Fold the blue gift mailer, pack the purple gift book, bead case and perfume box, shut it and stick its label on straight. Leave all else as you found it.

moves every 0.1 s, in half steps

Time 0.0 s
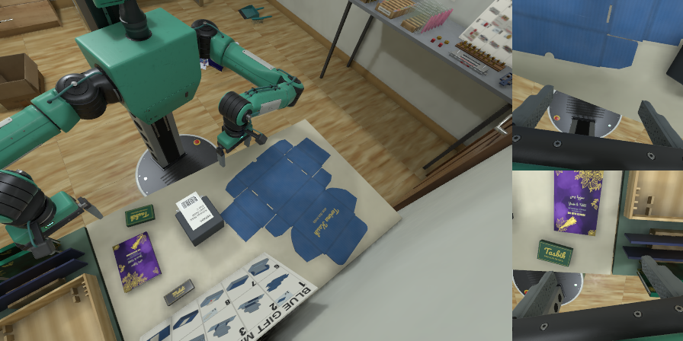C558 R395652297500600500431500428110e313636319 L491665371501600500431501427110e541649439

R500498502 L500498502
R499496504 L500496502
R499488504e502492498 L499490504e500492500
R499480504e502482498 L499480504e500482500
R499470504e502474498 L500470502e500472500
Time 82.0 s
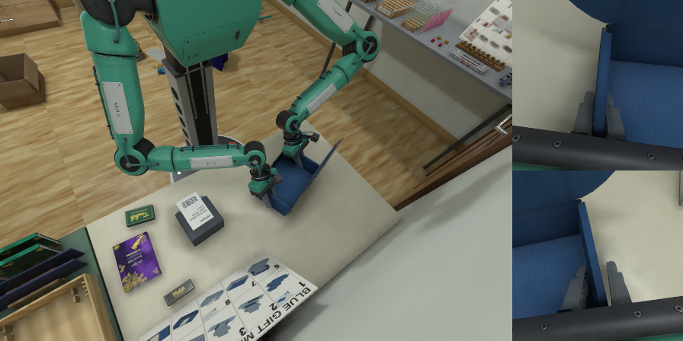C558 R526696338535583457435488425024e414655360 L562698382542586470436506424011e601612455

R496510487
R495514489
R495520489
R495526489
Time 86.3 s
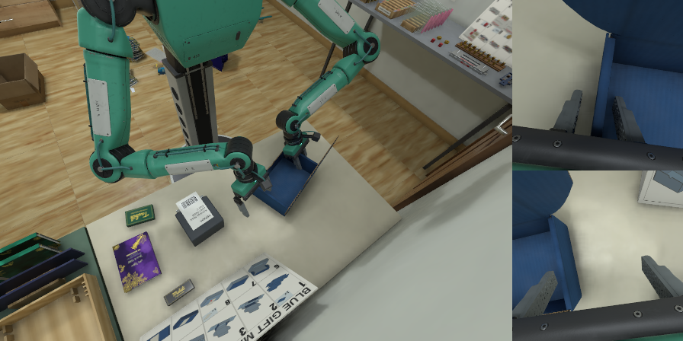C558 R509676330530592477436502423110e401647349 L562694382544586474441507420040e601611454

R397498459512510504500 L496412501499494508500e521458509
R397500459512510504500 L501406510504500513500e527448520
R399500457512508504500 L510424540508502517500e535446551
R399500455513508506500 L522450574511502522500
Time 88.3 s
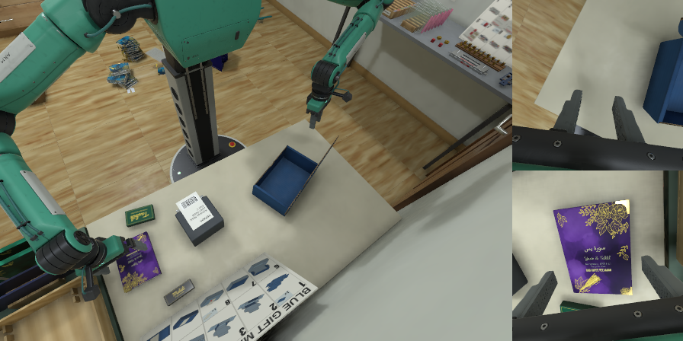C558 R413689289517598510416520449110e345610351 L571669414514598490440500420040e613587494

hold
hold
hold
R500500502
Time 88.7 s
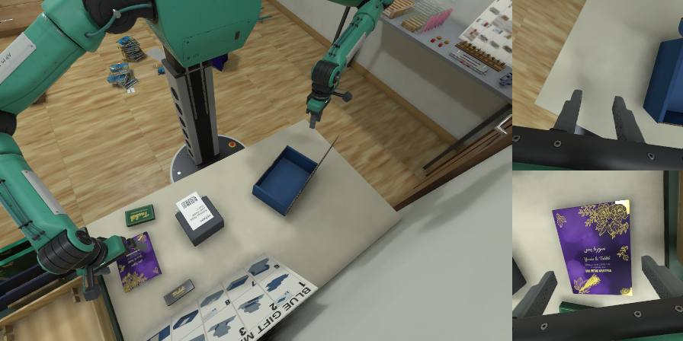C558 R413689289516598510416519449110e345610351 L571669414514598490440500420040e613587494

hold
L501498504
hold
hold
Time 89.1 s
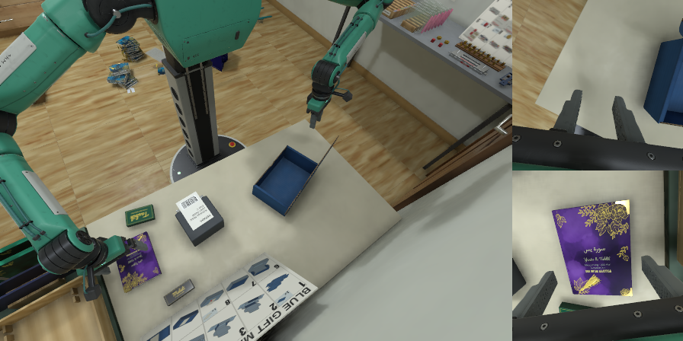C558 R413690289516598510416519449110e345610351 L572669415514598490440500420040e613587495

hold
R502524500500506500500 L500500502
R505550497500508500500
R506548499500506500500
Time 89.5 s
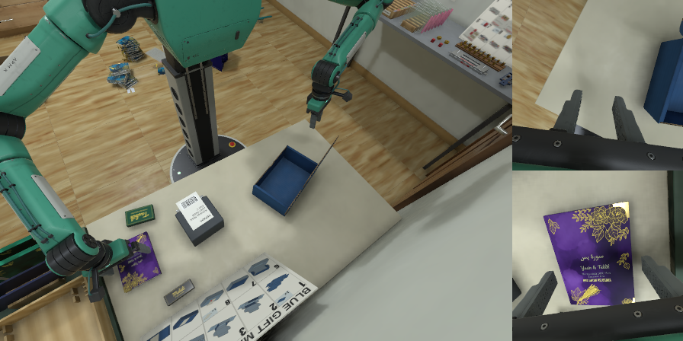C558 R413697288517598509414519452110e347614352 L571669415514598490440500420040e613587495

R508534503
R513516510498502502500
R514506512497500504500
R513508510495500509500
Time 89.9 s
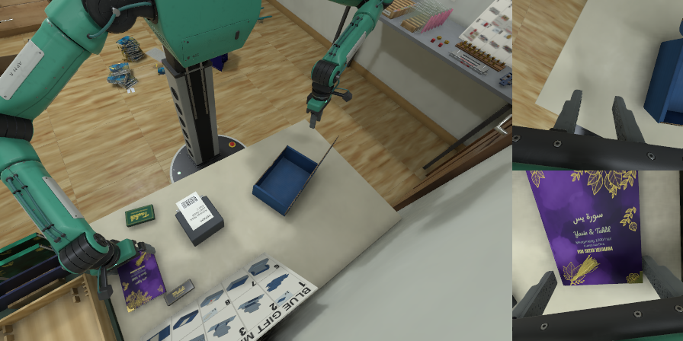C558 R415700289513599507413515453110e349617352 L571669415514598489440500420040e613587495

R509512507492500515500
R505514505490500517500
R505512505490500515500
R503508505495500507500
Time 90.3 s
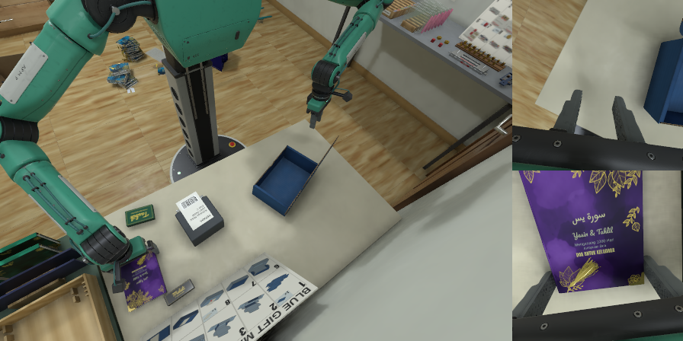C558 R416702290501600500412501452110e351619351 L572669415514598490440500420040e613587494

hold
hold
R500478502500500498500
R500454500
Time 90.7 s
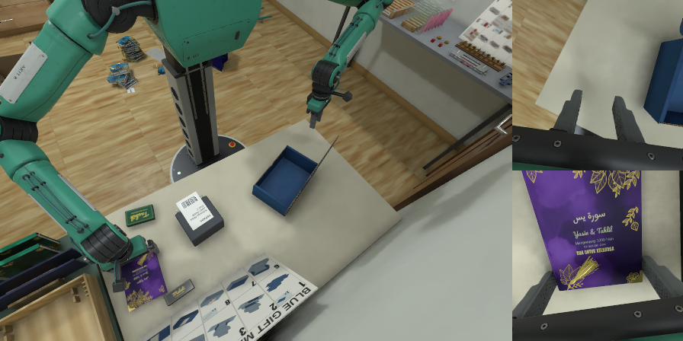C558 R417699290500600500412500452110e351619351 L572669415514598490440500420040e613587495

R504444484503500494500
R509450467508502487500
R516462444511504477500
R520476432514504474500
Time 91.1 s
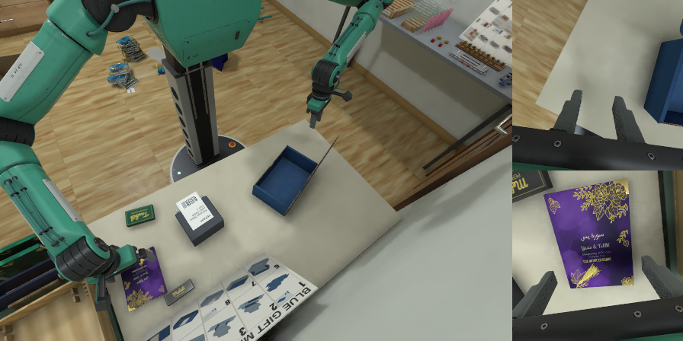C558 R419690280512599506412513455110e352617348 L572669415514598489440500420040e613587495

R514488456508502483500
R504494486503502494500
R500496502
hold
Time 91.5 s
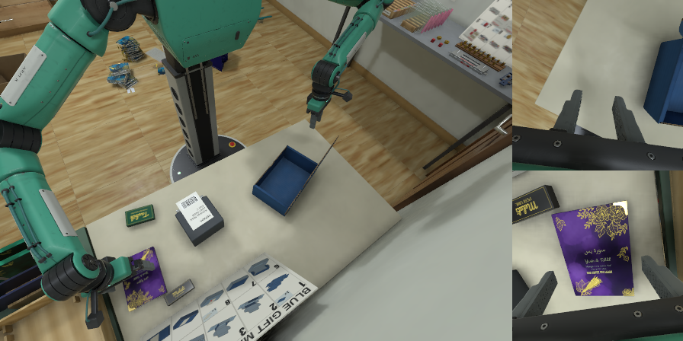C558 R420689276517598509412519456110e356619346 L571669415514598489440500420040e613587495

R500502502
R500526502
R502548502500502500500
R504548503
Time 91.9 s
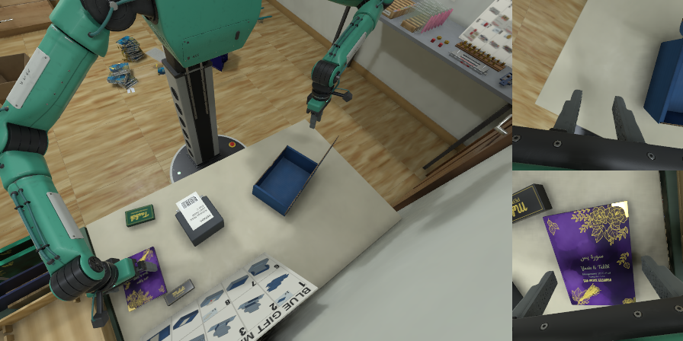C558 R421697276517598509412519457110e358621346 L572669415514598490440500420040e613587495

R505532505
R511516510498500502500
R516506512497500506500
R515508510495500509500
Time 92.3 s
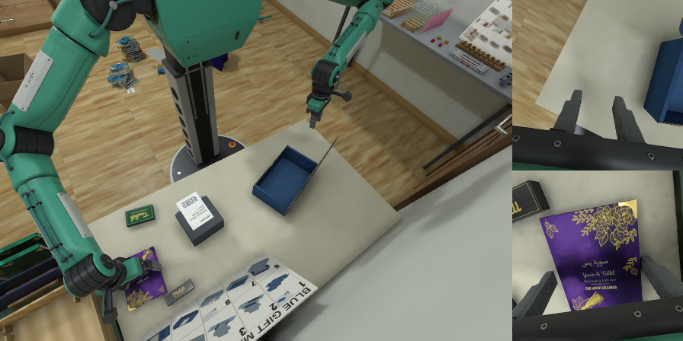C558 R423700278513599507411515457110e360624346 L571669415514598489440500420040e613587495

R509512505492500515500
R505512505492500517500
R503512505492500517500
R502508502495500509500
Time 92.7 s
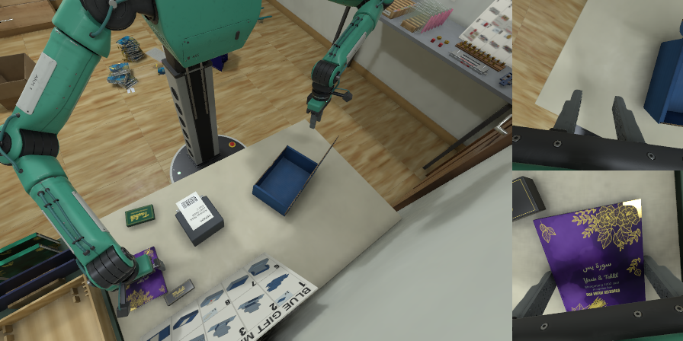C558 R423702278499600500410500456110e363625345 L572669415514598490440500420040e613587495

hold
R502500502
hold
R502500502500500498490
hold
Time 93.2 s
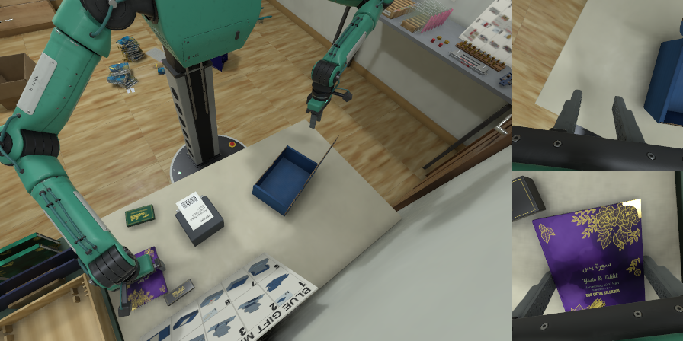C558 R423702278499600500410499456107e363625345 L572669415514598489440500420040e613587495

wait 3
R500500502500500498490
hold
hold
R502496502
R500478502
R500450502
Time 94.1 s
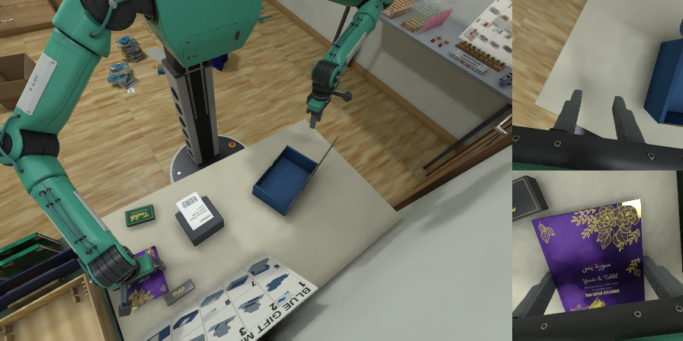C558 R424701278500600500410500456107e362625345 L572669414514598490440500420040e613587495

R499418504
R507398509500496500500
R531406527500482500500
R556428544500470500500
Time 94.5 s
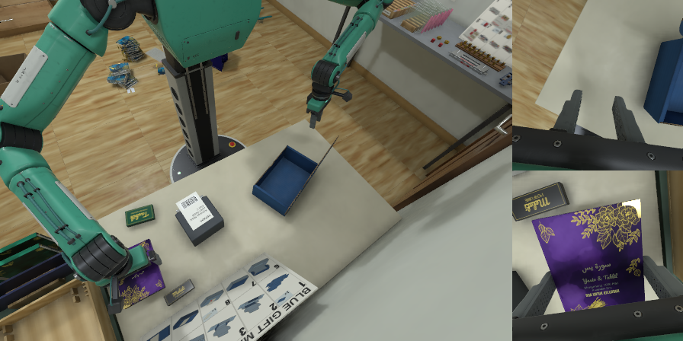C558 R427682280500600500413500451107e358618343 L571669415514598489440500420040e613587495

R576460559500462500500
R587484567500456500500
R589496569500454500500
R589496569500454500500
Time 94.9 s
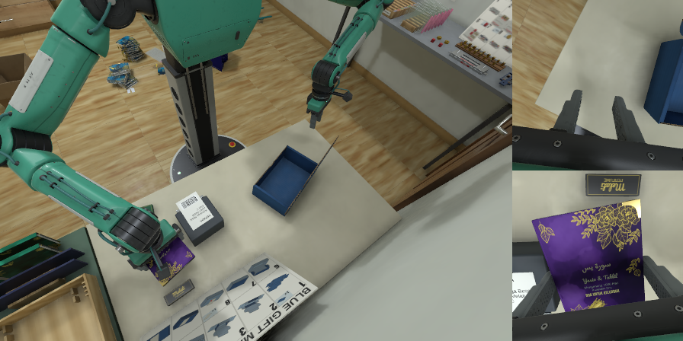C558 R445677293500600500432500426107e364621341 L572669415514598490440500420040e613587495

R589496569500454500500
R587496569500456500500
R587496569500456500500
R589498567500454500500
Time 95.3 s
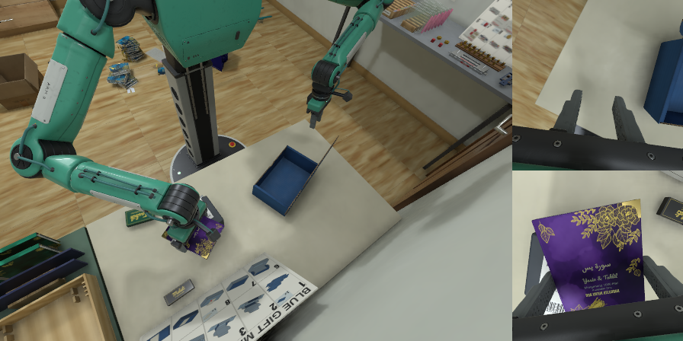C558 R465677308500600500461500408107e377628338 L572669415514598490440500420040e613587495

R589498567500454498500
R587496569500456498500
R587496569500456500500
R587496567500454500500
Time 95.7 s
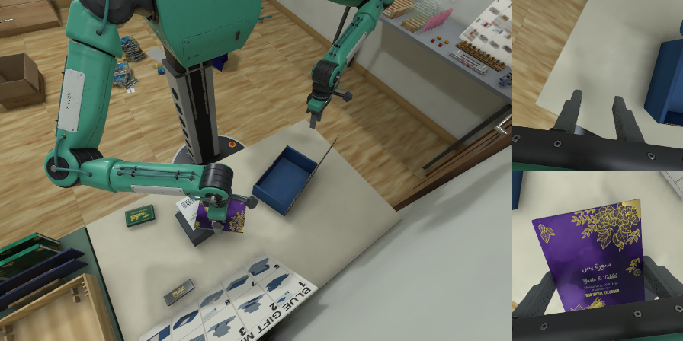C558 R484677322500600500495500400107e393633336 L572669415514598490440500420040e613587495

R589496567500454500500
R587498567500456500500
R587498569500456498500
R587496569500456498500
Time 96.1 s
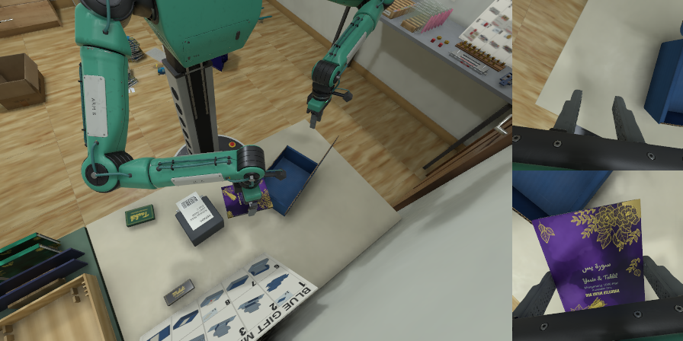C558 R502677335500600500525500403107e412636336 L572669415514598490440500420040e613587495

R587496567500454498500
R587496567500454500500
R585496567500456500500
R585496567500456498500
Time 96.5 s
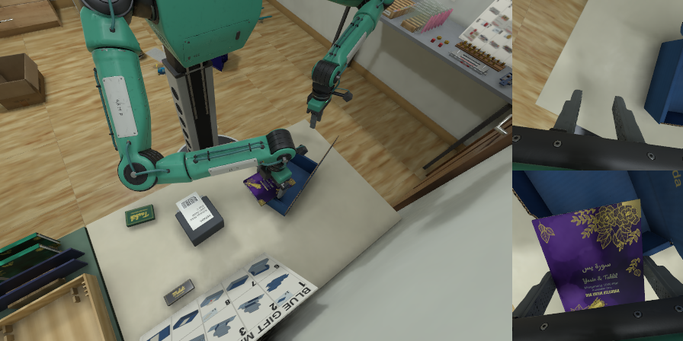C558 R524677351499600500560501420107e433636337 L572669415514598489440500420040e613587495

R587496567500454498500
R580496562498458498500
R549496539498474498500
R512496512
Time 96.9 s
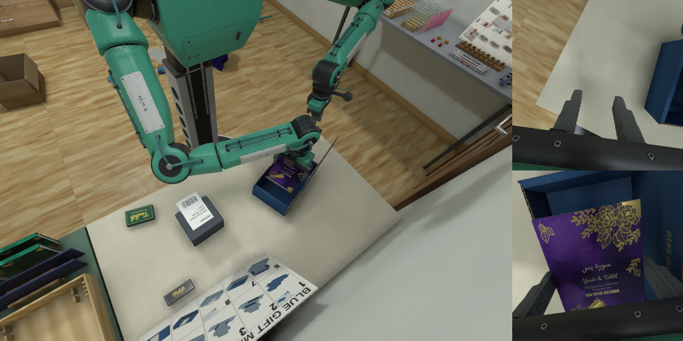C558 R541676363500600499580500441107e451633342 L572669415514598489440500420040e613587495

R496496499
hold
hold
hold
